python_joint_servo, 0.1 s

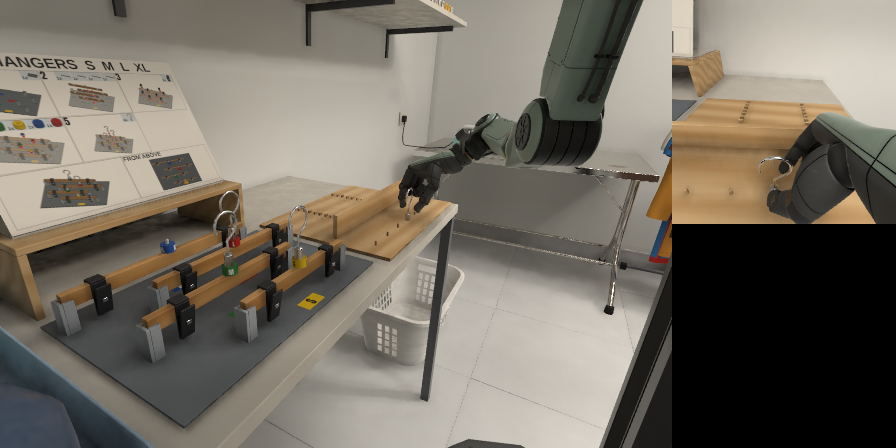R joints 60 6 84 46 -84 -39, 441 -261 52, 10 49 -86, 98 -22 -1, 14, tips 19 33 149, 20 79 150, 8 53 89, -13 48 80. Torso joints 744. Base. Camera 40 607 346, 56 -75 -36, -80 -60 2
arm.servo_j([1.040, 0.107, 1.466, 0.798, -1.460, -0.687])
arm.gripper.move(0.014)
arm.move_thumb(0.019, 0.033, 0.149)
arm.move_index(0.020, 0.079, 0.150)
arm.move_middle(0.008, 0.053, 0.089)
arm.move_ring(-0.013, 0.048, 0.080)
torso.move(0.744)
base.move(0.000, 0.000, 0.000)

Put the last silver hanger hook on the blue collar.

arm.servo_j([1.029, 0.100, 1.422, 0.802, -1.414, -0.718])
arm.gripper.move(0.013)
arm.move_thumb(0.020, 0.033, 0.149)
